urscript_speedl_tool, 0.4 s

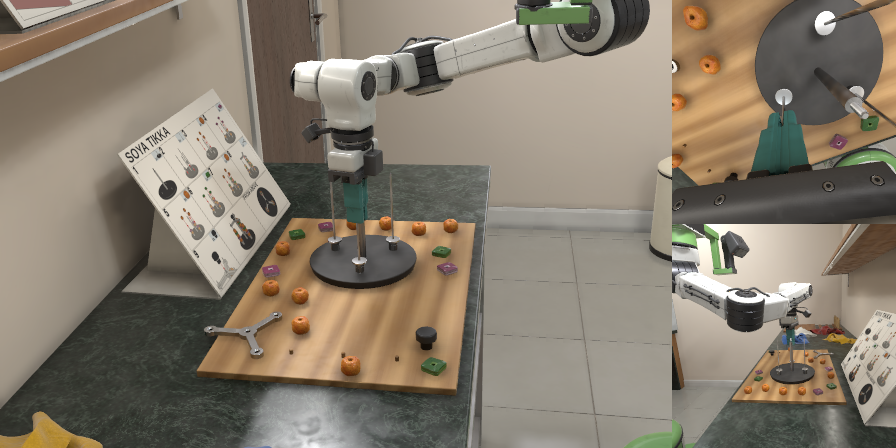R 3 534 1238, 0 100 0, 46 0 89, 3. Base. Camera 1494, -2 41 91, 100 6 0

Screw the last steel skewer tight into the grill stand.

speedl(in_tool([-0.001, -0.004, 0.001, 0.01, 0.00, 2.21]), a=5)
rq_move(255)
set_base([0.000, 0.000, 0.000])
